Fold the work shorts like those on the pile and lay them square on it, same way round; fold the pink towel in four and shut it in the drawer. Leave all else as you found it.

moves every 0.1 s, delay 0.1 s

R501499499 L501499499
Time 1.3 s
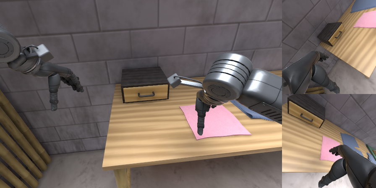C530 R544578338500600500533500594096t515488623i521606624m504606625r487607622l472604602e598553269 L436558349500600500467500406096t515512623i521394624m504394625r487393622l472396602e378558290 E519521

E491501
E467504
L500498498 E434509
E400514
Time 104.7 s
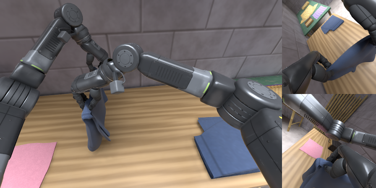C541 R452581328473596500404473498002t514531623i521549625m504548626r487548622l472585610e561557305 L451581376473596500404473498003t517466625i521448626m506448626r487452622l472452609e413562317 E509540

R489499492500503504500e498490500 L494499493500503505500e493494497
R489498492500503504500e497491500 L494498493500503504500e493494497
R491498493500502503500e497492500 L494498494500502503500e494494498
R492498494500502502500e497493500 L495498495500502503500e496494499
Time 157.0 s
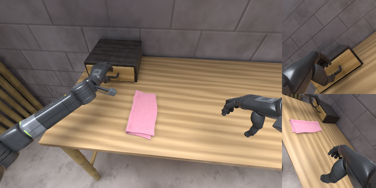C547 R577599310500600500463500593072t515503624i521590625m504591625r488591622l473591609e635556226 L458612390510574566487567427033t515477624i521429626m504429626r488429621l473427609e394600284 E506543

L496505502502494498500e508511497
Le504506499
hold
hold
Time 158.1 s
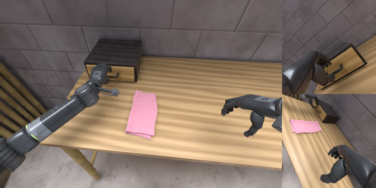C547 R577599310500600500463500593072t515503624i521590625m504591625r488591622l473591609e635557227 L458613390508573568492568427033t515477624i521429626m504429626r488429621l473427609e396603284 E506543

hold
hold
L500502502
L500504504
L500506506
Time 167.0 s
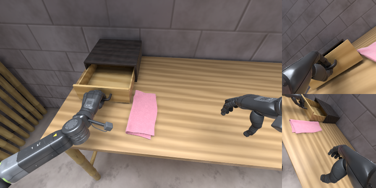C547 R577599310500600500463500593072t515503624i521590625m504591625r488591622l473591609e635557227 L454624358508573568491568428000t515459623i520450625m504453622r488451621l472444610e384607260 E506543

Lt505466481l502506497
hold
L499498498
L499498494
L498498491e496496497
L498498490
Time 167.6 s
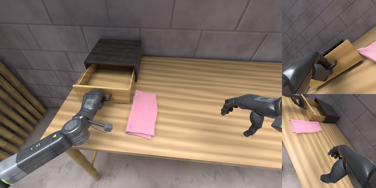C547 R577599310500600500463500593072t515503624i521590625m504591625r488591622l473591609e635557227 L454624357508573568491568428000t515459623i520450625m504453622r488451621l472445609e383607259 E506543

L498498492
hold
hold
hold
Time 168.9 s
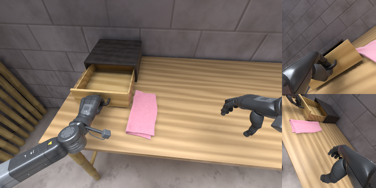C547 R577599310500600500463500593072t515503624i521590625m504591625r488591622l473591609e635557227 L453624352508573568491568428000t515459623i520450625m505453622r488451621l472445609e381606256 E506543

Lt502482493i499511496m500502499r500502499l501503499
Lt500501500i500501500m500501500r500500501l499500500
Li500499500m500499500r500499500l500499500
Lt500501499i500499499m500498499r500498500l500498500
Lt500500499i500498499m500497499r500497500l500498500
Lt500501500i500497500m500497500r500497500l500497500
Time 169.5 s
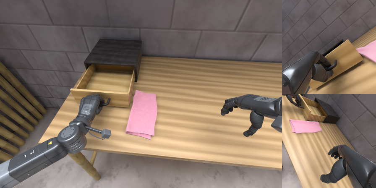C547 R577599310500600500463500593072t515503624i521590625m504591625r488591622l473591609e635557227 L453624352508573568492568428000t515463623i520448625m505450622r488449621l472443609e382606256 E506543

Lt500509501i500489501m500488502r500489500l500493500
Lt500517501i501484501m500483502r500484500l500487500
Li501485500m500481502r500487500l500488500
Lt500507500m500489502r500489500l500491500
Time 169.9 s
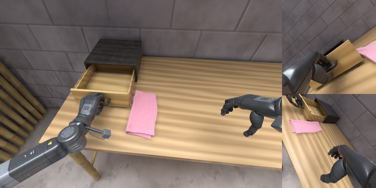C547 R577599310500600500463500593072t515503624i521590625m504591625r488591622l473591609e635557227 L453624352508573568492568428028t515477624i521433625m505435623r488434621l472431609e382606256 E506543

Li500496500m499494502
Lm499496502
Lm499496501
Lm500496501
L499499501m500495501
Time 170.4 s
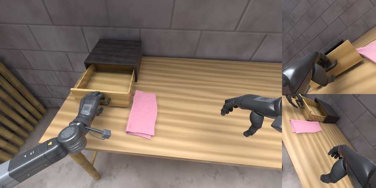C547 R577599310500600500463500593072t515503624i521590625m504591625r488591622l473591609e635557227 L453624352508573568492568428033t515478624i521429625m504430625r488428621l472427609e382606256 E506543

hold
L500498501
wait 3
L500499501
hold
hold
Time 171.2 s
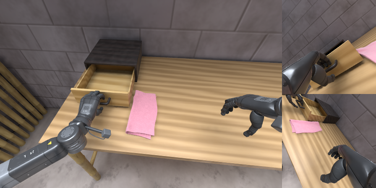C547 R577599310500600500463500593072t515503624i521590625m504591625r488591622l473591609e635557227 L453623352508573568492569428034t515478624i521429625m504429625r488428621l472427609e382606256 E506543

hold
L499496497
L499491493
L498488490m500499500
L498487488m500502500
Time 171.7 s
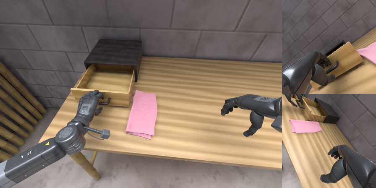C547 R577599310500600500463500593072t515503624i521590625m504591625r488591622l473591609e635557227 L453620349508573568492569428035t515478624i521429625m504426626r488428621l472427609e380604255 E506543

L498487488m500503499
L500487488499500500500
L504486487497500501500
L508486487495500501500
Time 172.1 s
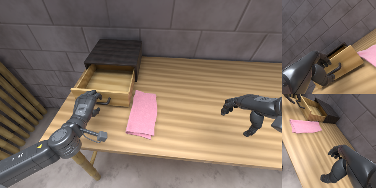C547 R577599310500600500463500593072t515503624i521590625m504591625r488591622l473591609e635557227 L453615344508574567492567427034t515478624i521429625m504429625r488428621l472427609e378601255 E506543

L507490491495500501500
hold
hold
hold
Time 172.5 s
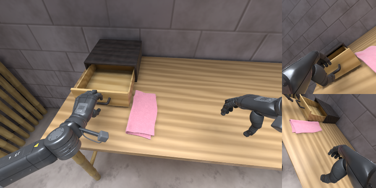C547 R577599310500600500463500593072t515503624i521590625m504591625r488591622l473591609e635557227 L454613342507577564491564424034t515478624i521429625m504429625r488428621l472427609e378601257 E506543

hold
hold
hold
L500500501
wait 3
L508495496495500500500t500506500i500493500m500494500r500494500l500493500
L517492492491500500500t500512500i500488500m500488500r500488500l501491500e512507521
L523492492489500501500t500512500i500488500m500488500r500488500l501490500e519511527
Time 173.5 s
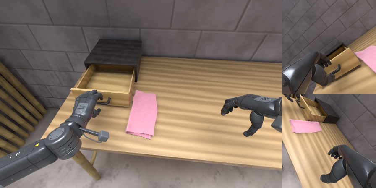C547 R577599310501600500463500593072t515503624i521590625m504591625r488591622l473591609e635557227 L457612341507579561491561421040t515480624i521426626m504426625r488425622l472423609e381603261 E506543

L524496494489500501500m500492500e524515527
L526498495490500501500i500497500l500497500e529517527
L528499495491500501500l499497500
L530498496491500501500
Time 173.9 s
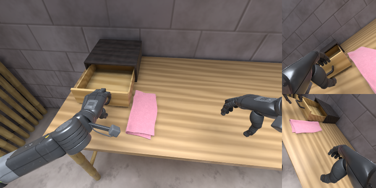C547 R577599310500600500463500593072t515503624i521590625m504591625r488591622l473591609e635557227 L466611337506587549490549413059t515490624i521416626m504416625r488415621l473415609e392609271 E506543

L531499497490500501500
L531499497490501501500
L531499497491500501500
L530499498491500501500
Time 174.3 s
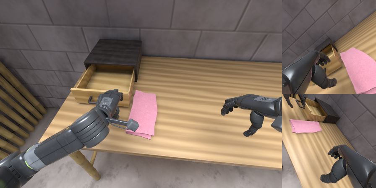C547 R576599310500600500463500593072t515503624i521590625m504591625r488591622l473591609e635557227 L479611335504593537489537408060t515491624i521416626m504416625r488415621l472413609e408614282 E506543

L529500499491500501500
L529502502491501501500e535499520
L530505505490501501500e534497518
L529509508491502501500e531497514
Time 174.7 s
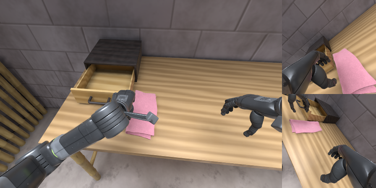C547 R576599310500600500463500593072t515503624i521590625m504591625r488591622l473591609e635557227 L491612335503597525488525404060t515491624i521416626m504416625r488415621l472413609e423614289 E506543

L527511510491502501500
L521513512492501501500
L515512514493501500500
L508512514495501500500
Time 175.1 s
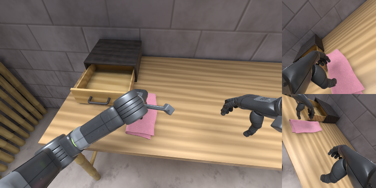C547 R576600310500600500463500593072t515503624i521590625m504591625r488591622l473591609e635557227 L501617338501599512486512402060t515491624i521416626m504415625r488415621l472413609e432614293 E506543

L503512514495500500500
L501513514496500500500
L501513514497500500500
L501513513497500500500
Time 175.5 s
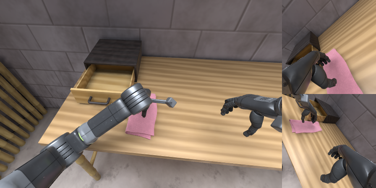C547 R576599310500600500463500593072t515503624i521590625m504591625r488591622l473591609e635557227 L503622344500600506485506401060t515491624i521416626m504415625r488415621l472413609e434613293 E506543

L501512513497500500500
L500511513
L500509511499500500500
L499505507
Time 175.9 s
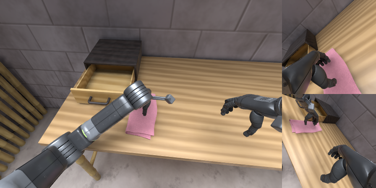C547 R576599310500600500463500593072t515503624i521590625m504591625r488591622l473591609e635557227 L504627349500600502485502401060t515491624i521416626m504415625r488415621l472413609e435613293 E506543

hold
L499499500
hold
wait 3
L499499499
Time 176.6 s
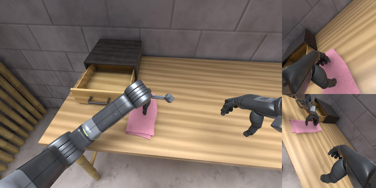C547 R576600310500600500463500593072t515503624i521590625m504591625r488591622l473591609e635557227 L504628350500600502485502401060t515491624i521416626m504415625r488415621l472413609e435613294 E506543

hold
hold
L498499499
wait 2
L499501500
L499503500
